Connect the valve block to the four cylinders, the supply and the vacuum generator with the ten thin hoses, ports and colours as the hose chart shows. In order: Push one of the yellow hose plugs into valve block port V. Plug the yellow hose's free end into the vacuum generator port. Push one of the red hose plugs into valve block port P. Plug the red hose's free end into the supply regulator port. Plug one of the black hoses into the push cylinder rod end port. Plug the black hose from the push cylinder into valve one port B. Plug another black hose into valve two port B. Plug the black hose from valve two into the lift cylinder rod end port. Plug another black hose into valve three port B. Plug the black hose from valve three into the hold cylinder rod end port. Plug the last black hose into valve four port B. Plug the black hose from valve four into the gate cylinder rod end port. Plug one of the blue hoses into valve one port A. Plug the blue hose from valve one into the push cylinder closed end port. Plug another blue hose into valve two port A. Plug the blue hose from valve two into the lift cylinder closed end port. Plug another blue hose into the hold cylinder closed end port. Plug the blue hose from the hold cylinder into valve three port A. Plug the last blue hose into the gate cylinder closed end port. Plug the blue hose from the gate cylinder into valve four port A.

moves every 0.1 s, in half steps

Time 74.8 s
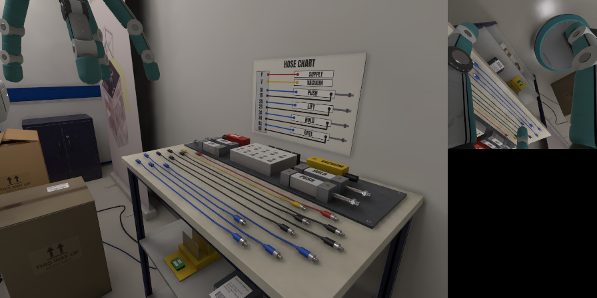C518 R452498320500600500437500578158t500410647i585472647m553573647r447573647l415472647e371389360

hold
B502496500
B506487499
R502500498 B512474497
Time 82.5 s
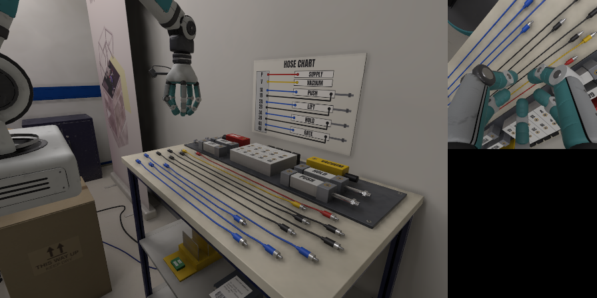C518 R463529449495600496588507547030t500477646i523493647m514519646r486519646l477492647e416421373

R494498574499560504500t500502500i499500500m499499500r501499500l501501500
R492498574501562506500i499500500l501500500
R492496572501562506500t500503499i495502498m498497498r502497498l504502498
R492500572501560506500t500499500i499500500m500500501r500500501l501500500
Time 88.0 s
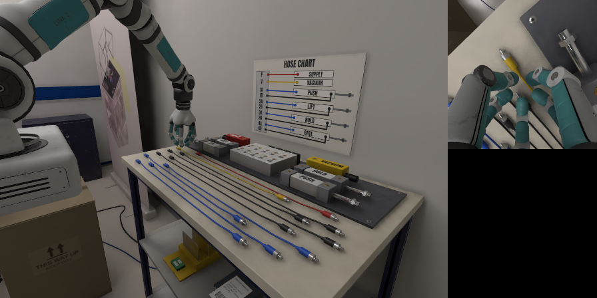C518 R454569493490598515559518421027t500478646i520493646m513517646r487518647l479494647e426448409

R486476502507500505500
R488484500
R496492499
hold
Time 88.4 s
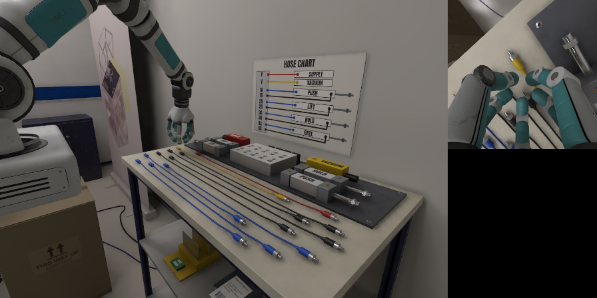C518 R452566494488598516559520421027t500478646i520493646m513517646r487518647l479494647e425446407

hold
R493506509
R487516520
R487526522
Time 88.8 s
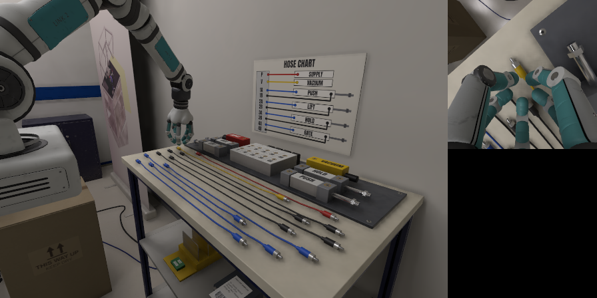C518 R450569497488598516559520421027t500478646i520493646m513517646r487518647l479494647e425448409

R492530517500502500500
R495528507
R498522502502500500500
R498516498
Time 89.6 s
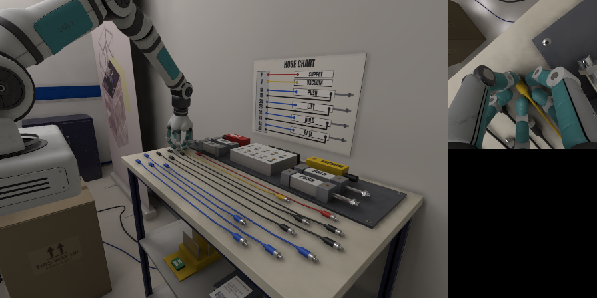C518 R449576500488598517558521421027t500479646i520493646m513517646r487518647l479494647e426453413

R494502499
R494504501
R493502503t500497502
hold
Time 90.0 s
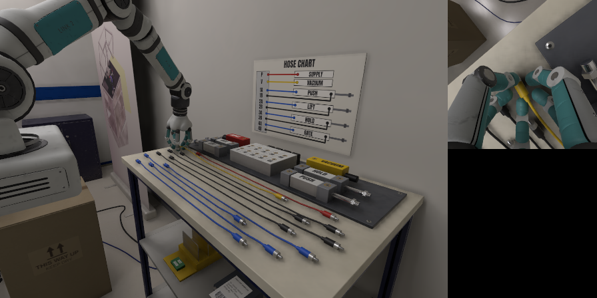C518 R448576501488598517558521421027t500479646i520493646m513517646r487518647l479494647e425454414

R498502498
Rt500498501
hold
Rr500501500
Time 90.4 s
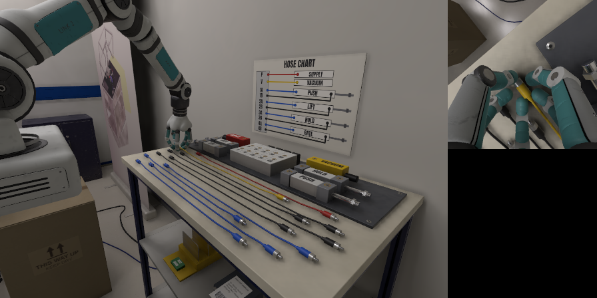C518 R448576501488598517558520421028t500477648i520493646m513517646r487517647l479494647e425454414

Rt500501499
Rt500506499i498501500m498498500r502497500l504501500
R498498500t500507499i496502500m497497500r503497500l505501500
Rt500502499m497497500r503496500l505501499
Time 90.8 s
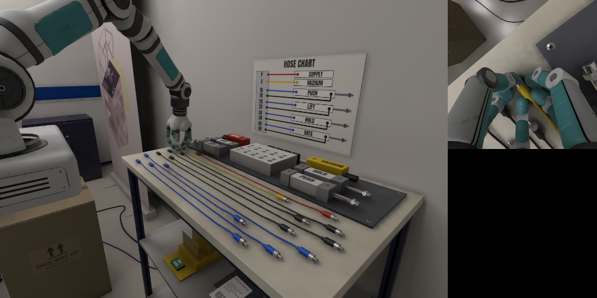C518 R448576501488598517558520421024t500480648i518494646m512517647r488516647l483494647e425454414

R498500500t500500499i496502500m501500500r500501500l505502500
Ri496501500r500501499l505502500
R498500500i496501500m500501499l505502500
Ri496501500l506502500
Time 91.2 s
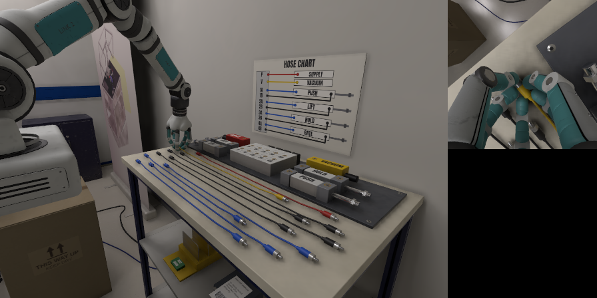C518 R448576502488598516558520421026t500479647i513496646m512517646r488516646l488496647e425454414

R498498498i496501500l506502500
R498494498i495501500l500500499
R498488498i497501500
R500482498t500504498i496501497m497496498r503496498l507502496
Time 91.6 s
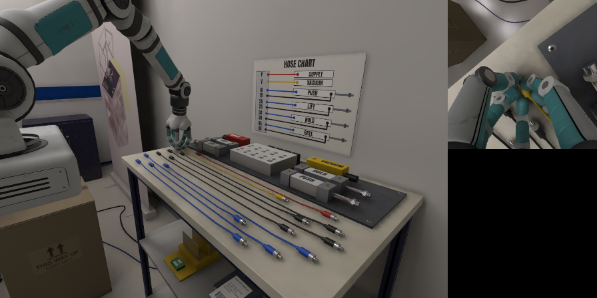C518 R447575502488598516558520421025t500480647i510497647m512517646r488517646l489497646e425454414

R500476498t500506497i494502495m495493496r505493496l511503495
R500480498t500505498m496494497
R500488498t500498502i502499502m502502502r498502502l498499502
Rt500500502i499500502m501501503r499501503l500500503
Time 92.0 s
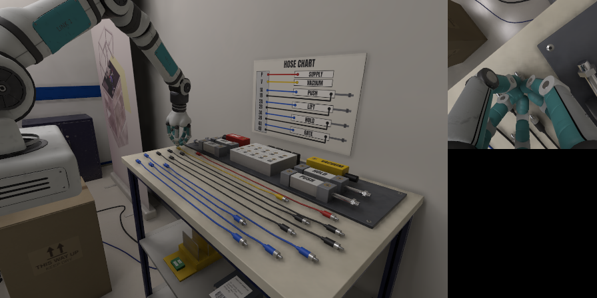C518 R448572502488598517558520421018t500483646i509497646m510514645r490513645l494498646e424452413

Rt500502502m500500503r500499503l503501504
R499498496t500504500i495502502m498497500r502497500
R502492488t500498500i509497501m501501500r499501500l495498500
R510480475t500493500i513495499m503504500r496505500l483494499
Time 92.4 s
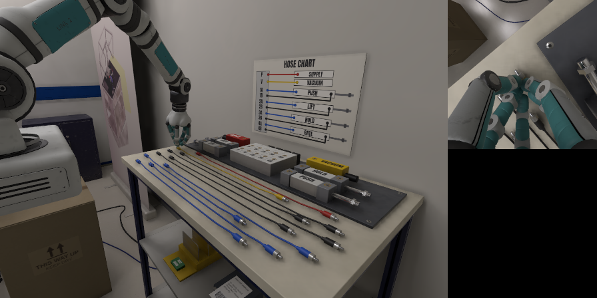C518 R448571500488598517558520421017t500483647i510497648m510514647r490513647l493498650e424452412

R517472466t500494500r496505500l483494499
R515474468l489496498
R510482475l496499498
R506490489
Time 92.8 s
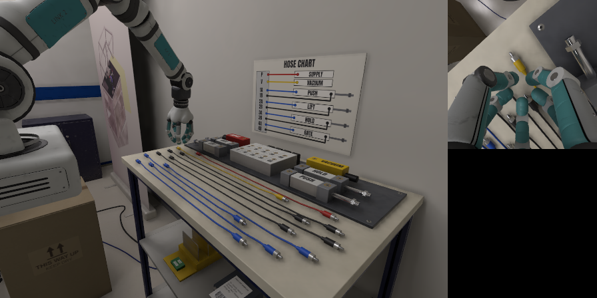C518 R451566495488598517558521421027t500479647i520493647m512517647r487517647l480493647e425446408

hold
hold
hold
R493506507
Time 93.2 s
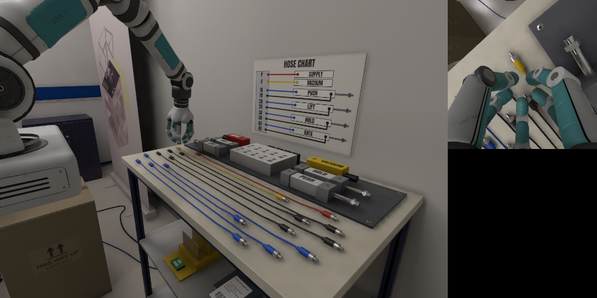C518 R451566495488598517558520421027t500479647i521493647m512517647r487518647l479493647e425446407

R489514521500502500500
R489524523
R492528517
R495528507
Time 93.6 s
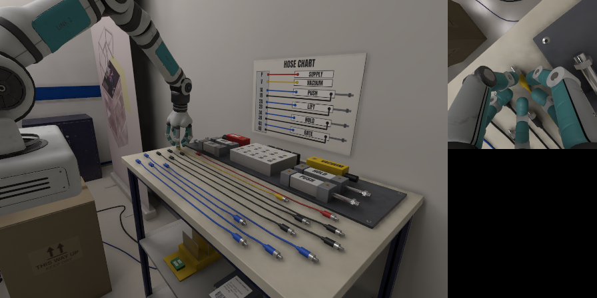C518 R449572500488598516557520421027t500479647i521493647m512517647r487518647l479493647e425451412

R498522500502500502500
R499516496
R500510498
hold
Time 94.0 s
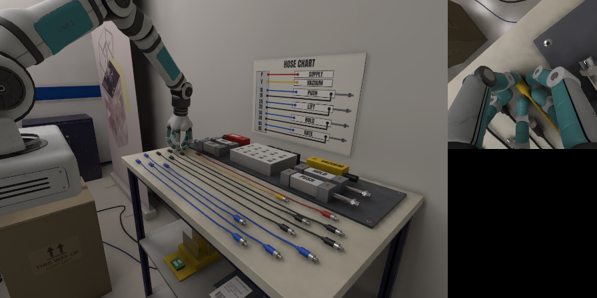C518 R449575500487598517557521421026t500479646i521493647m512517647r487518647l479493647e426454413

Rt500499500
hold
hold
R496502497t500498501
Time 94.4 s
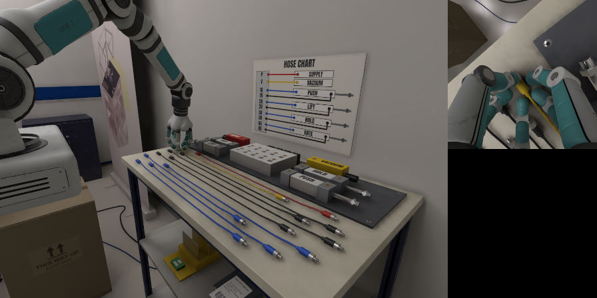C518 R449576500487598517557521421027t500479646i521493647m512517647r487518647l479493647e426454413

R496502501
R493502503
R493502503
R496500499
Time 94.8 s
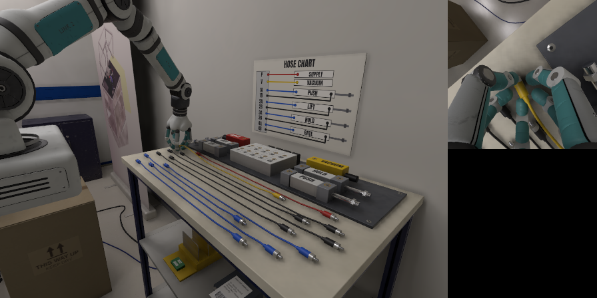C518 R448576501487598517557521421027t500478646i521493647m512517647r487518647l479493647e425454414

hold
Rt500499501
hold
Rm500501500
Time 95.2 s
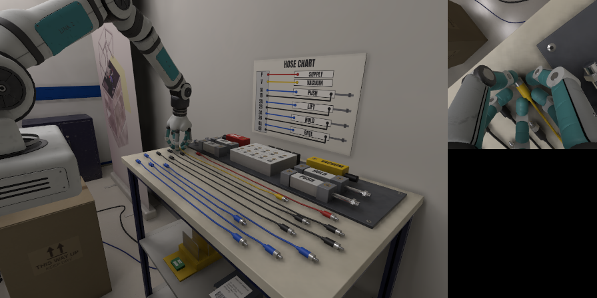C518 R448576501487598517557521421028t500477647i521493647m513517647r487517647l479493647e425454414

Rt500501499
Rt500505499i497501500m498498500r502498500l504501500
R498498500t500507499i495502500m497496500r503496500l505502500
Rt500503500i495502500l505502500
R498500500t500499500i495502500m500500499r500500499l506502500
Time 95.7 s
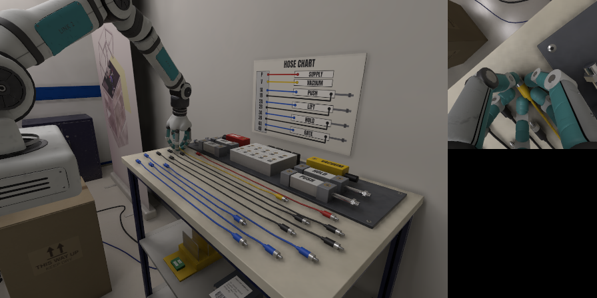C518 R447576502487598517557521421024t500480647i518494647m512516647r488516647l483494647e425454414

R498500500t500499499i495502500r500500499l506502500
R498500500i494502499m500501499l506502499
R498498500i494502499l506502499
Ri494502500l502500499
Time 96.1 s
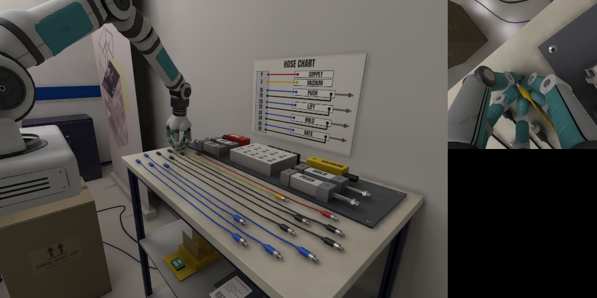C518 R447576502487598517557521421025t500479647i512496647m512516646r488517647l488496647e425455414

R498494498t500503498i496501497m498497498r502497498l505501497
R500490498t500506497i492502494m495493496r505493496l509503494
R500484498
R500476498t500503499m497496498l506502497
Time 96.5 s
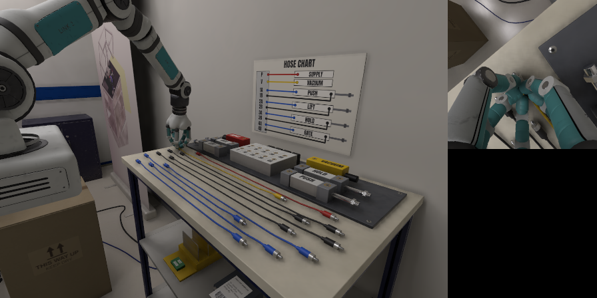C518 R447575502487598517557521421017t500483644i507498644m510513644r490513644l493498645e425454414

R500478498i497501499
hold
Rt500499502i502500503m501502503r499502503l499500502
Rt500501502i499500502m500501503r499500503l502501504
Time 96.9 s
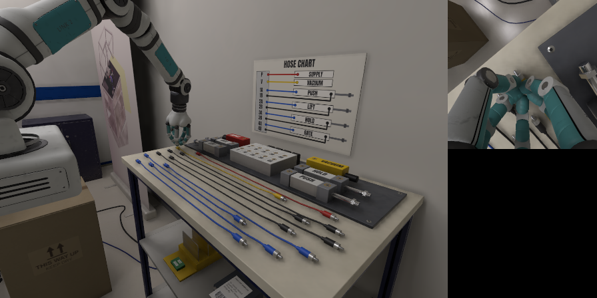C518 R447572502487598517557521421014t500484644i507498645m509512644r492512644l494498645e424453413

R504490488t500495502i513496501m504505502r496505502l486495501
R512478473
R515472466m503504500
R515474466500500498500t500498500i506498501l493498500
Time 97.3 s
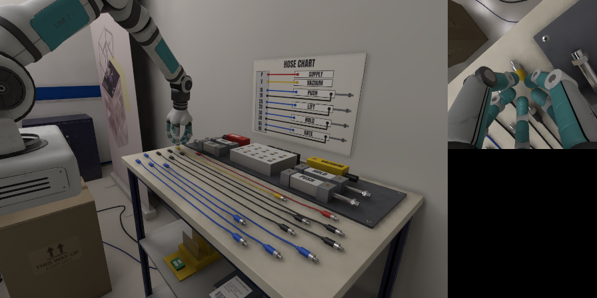C518 R449568498487598517557521421025t500479647i518494646m512517647r488517647l482494646e425449410

R511482477
R503490490
hold
hold
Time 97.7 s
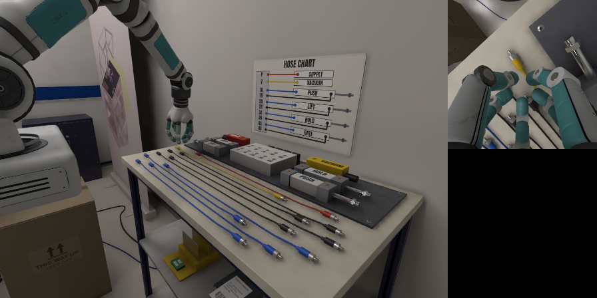C518 R451566495488598517557521421027t500478647i520493647m513518647r488517647l479493646e425446408

hold
R495504509500502500500
R489514521
R487524522498504500500
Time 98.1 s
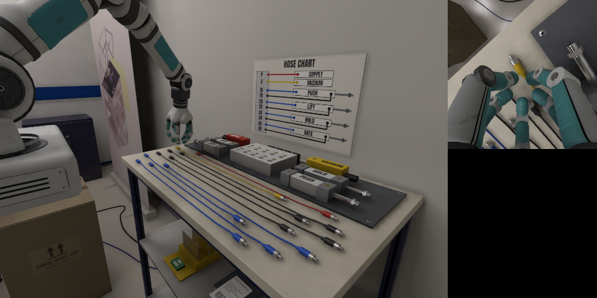C518 R449568498488598517557520420027t500478647i520493647m513518647r487517647l479493646e425449410

R489528519500504500500
R493528509
R498524502
R500516498500502500500
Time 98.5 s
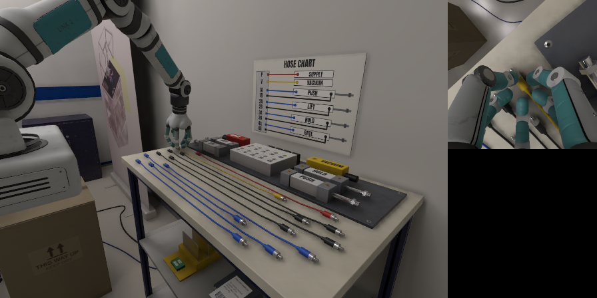C518 R448574501488598516555520419027t500478647i521493647m513518647r487517647l479493646e425453413

R500510498
hold
hold
R496502497
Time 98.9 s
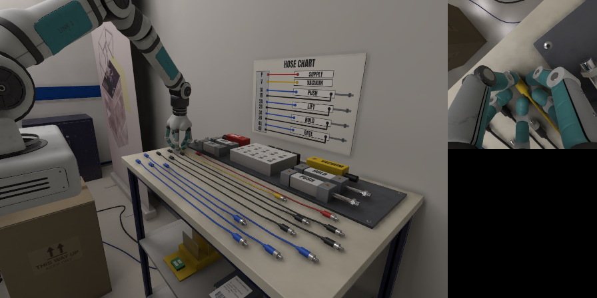C518 R448575501489598517554520419027t500479646i521493647m513518647r487517647l479493646e425454414

R496502501
R495502503
R495502503t500498501
hold
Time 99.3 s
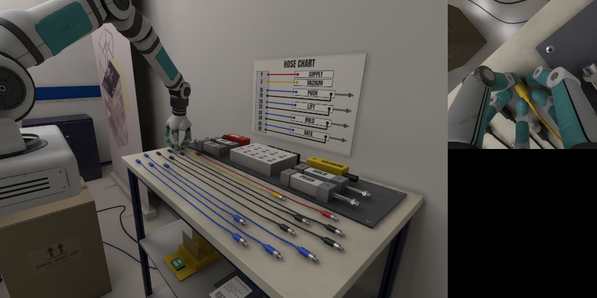C518 R447576503489598517554520419026t500479646i521493647m513518647r487517647l479493646e425455414

hold
Rt500498501
R499500496
Ri498501500m499499500r501498500l501500500
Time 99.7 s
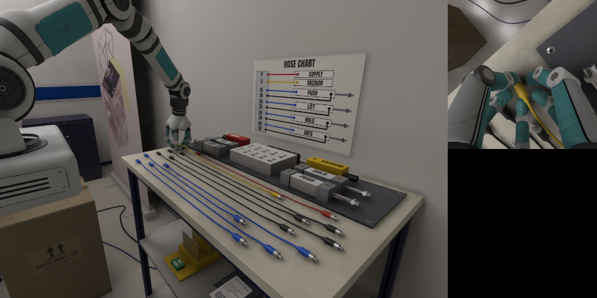C518 R447576503489598517554520419027t500478646i521493647m513518647r487517647l479493646e425455414

Rt500499500i495502500m497496500r503496500l504501500
R498500498r503496500
R496500497i495502500m497496500r503496500l505502500
R496500499i495501500m497496500r503495500l505502500
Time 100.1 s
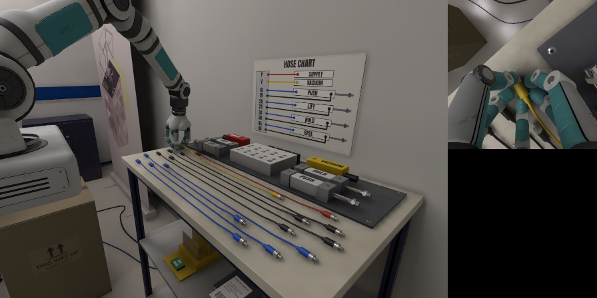C518 R447576503488598516554520418021t500478646i516495647m510514647r490514647l483494647e424455415

Ri494501500m497496500r503495500l505502500
Ri494502500m496495500r501499500l505502500
R498498500i499500499m499499499r500501499l505502500
R498496500t500502499i495502496m497496497r505495496l505501497
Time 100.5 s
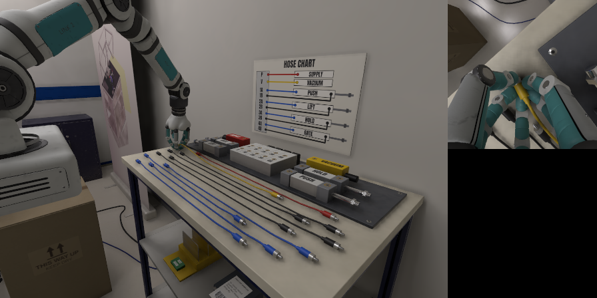C518 R447576503489598516554520418018t500478646i512496648m508511648r491512648l487496648e424455415

R498492498t500505498i491503494m495493494r508490494l508502494
R500486498r506491495
R500478498m496495497r504494497
R500474498t500502499
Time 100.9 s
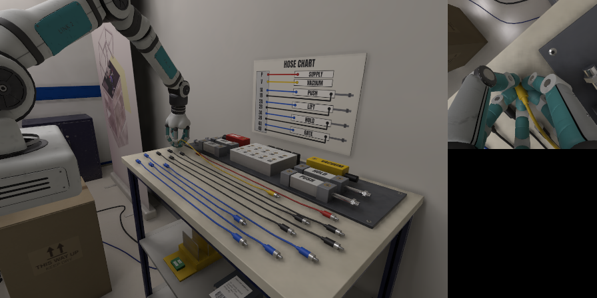C518 R446574503489598516554520418012t500480645i512496647m507509645r494508646l487496646e424454414

R501482496l508502496
Rm497496498
Ri491502495
Rr503495497
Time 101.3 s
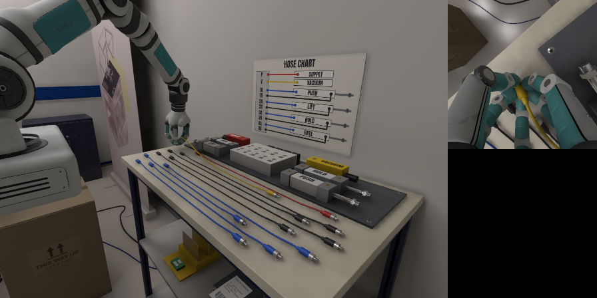C518 R447572503489598516554520419012t500480645i512496647m507509646r493509646l487496646e424453413

Rt500504498i488503493m496494496r504493495l511503493
R503486492t500511494i479507485m490486489r511485488l520506486
R506472487t500519489i469510475m484478480r517477479l530510476
R513454478500496500500t500520487i467511472m483477477r517475476l532510473
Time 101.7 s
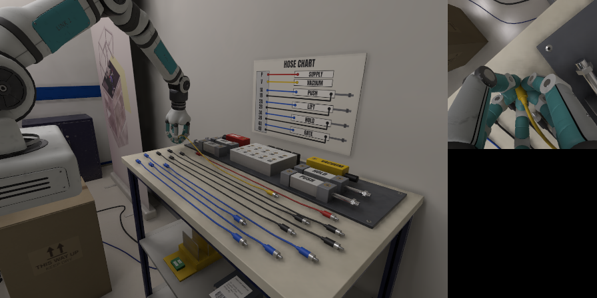C518 R447569502489598516554520419007t500482644i511496646m505507645r495507645l488496645e424451412

R521438469498492498500t500519488m484478478r517476477
R534424460495484495500i467510472m485478479
R545420454489476492500i468510473
R562426450487470490500m485479480r517477478
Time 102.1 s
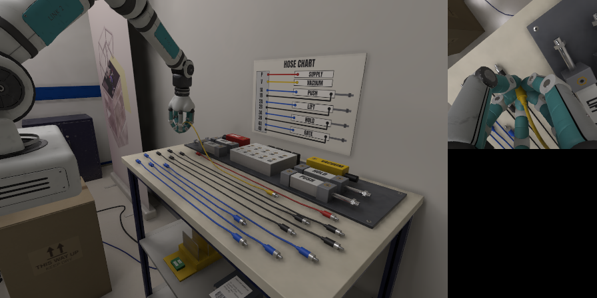C518 R455554494490599511564515425007t500483644i511496646m505506644r494506645l488496645e424443405

R574436448488464488500
R584452447486462486500
R590464448486460484500
R592470448488458482500
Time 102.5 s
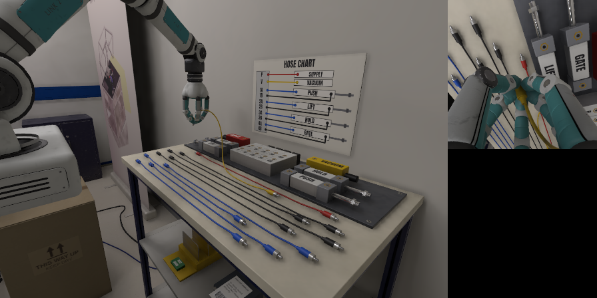C518 R473543483499600500584501446007t500483644i511496646m505506644r494506645l488496645e428440400

R592468448491456480500
R592468448491456479500
R592470448493458479500i467509473l533509473
R592472448495460479500
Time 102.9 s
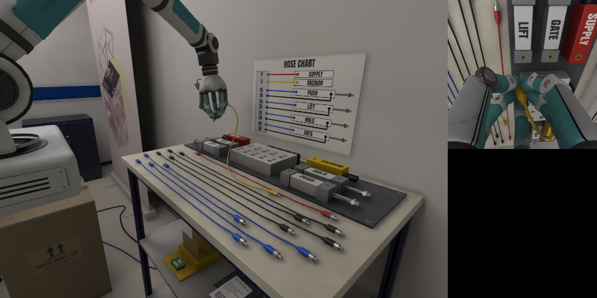C518 R494537472514599496596485476006t500483644i511496646m505506644r494506645l488496645e431438395

R592474448497464481500
R588490450498468484500i467509472m485480481r516478479l532509473
R581508453500474486500
R557532466499482490500
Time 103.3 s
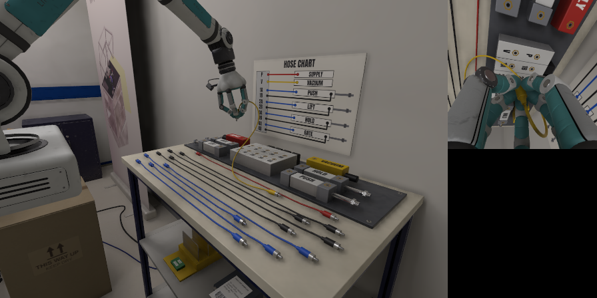C518 R512534462526597499597474499006t500483644i511496646m505506644r494506645l488496645e435436389

R529552480499490494500
R511554492501494496500
R503542496
R499522496
